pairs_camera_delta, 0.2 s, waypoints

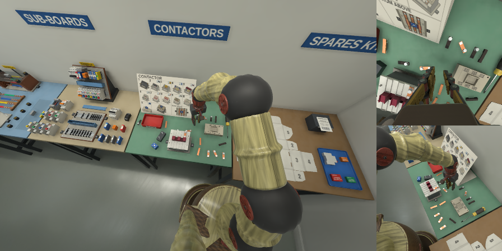R 57 -30 947, -1 48 88, 96 -23 13, 24. Camera 929, 0 -47 -88

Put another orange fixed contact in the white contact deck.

position x=+37 y=-25 z=+33 rotation rx=+0.4 ry=-5.2 rz=-10.8
